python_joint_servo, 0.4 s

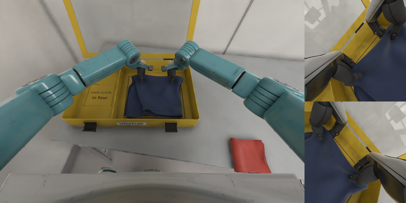R joints 63 17 -69 67 42 -66 40, 585 -100 70, -18 -3 -98, 97 16 -18, 4, tips 20 38 124, 22 57 125, 3 56 125. L joints 64 10 -70 59 41 -64 39, 592 59 69, -17 3 -98, -97 18 18, 2, tips 20 -39 123, 22 -58 126, 5 -55 125. Torso joints 362. Base. Head 0 58. Camera 119 0 603, 53 0 -85, 0 -100 0
right.servo_j([1.096, 0.297, -1.205, 1.161, 0.724, -1.144, 0.689])
right.gripper.move(0.004)
right.move_thumb(0.020, 0.038, 0.124)
right.move_index(0.022, 0.057, 0.125)
right.move_middle(0.003, 0.056, 0.125)
left.servo_j([1.124, 0.174, -1.226, 1.036, 0.715, -1.117, 0.681])
left.gripper.move(0.002)
left.move_thumb(0.020, -0.039, 0.123)
left.move_index(0.022, -0.058, 0.126)
left.move_middle(0.005, -0.055, 0.125)
torso.move(0.362)
base.move(0.000, 0.000, 0.000)
head.move(-0.001, 1.012)

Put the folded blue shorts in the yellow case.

right.servo_j([1.092, 0.207, -1.202, 0.935, 0.733, -1.021, 0.596])
right.gripper.move(0.000)
right.move_thumb(0.020, 0.070, 0.107)
right.move_index(0.019, 0.034, 0.114)
right.move_middle(0.004, 0.046, 0.119)
left.servo_j([1.127, 0.063, -1.218, 0.762, 0.734, -0.977, 0.568])
left.gripper.move(0.000)
left.move_thumb(0.020, -0.070, 0.108)
left.move_index(0.019, -0.034, 0.115)
left.move_middle(0.005, -0.045, 0.120)
